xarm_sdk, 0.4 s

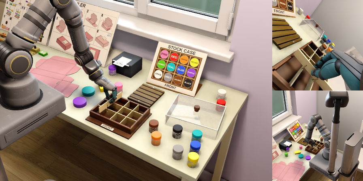R 385 -130 68, 1 -7 -100, 12 -99 7, 0, tips 13 34 104, 17 45 105, 4 44 105. Base. Camera -404 -874 894, 64 50 -58, 62 -78 2
arm.set_servo_cartesian([385.1, -130.1, 67.5, 176.1, -0.1, 7.0])
arm.set_gripper_position(0)
arm.move_thumb(13.0, 33.7, 104.5)
arm.move_index(16.8, 45.2, 104.9)
arm.move_middle(3.5, 44.3, 105.0)
base.move(0.0, 0.0, 0.0)

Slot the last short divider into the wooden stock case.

arm.set_servo_cartesian([382.7, -131.1, 65.4, 176.1, -0.1, 12.1])
arm.move_thumb(13.9, 43.0, 100.4)
arm.move_index(16.6, 38.3, 102.2)
arm.move_middle(3.8, 40.2, 103.1)
base.move(0.1, 0.0, 0.0)
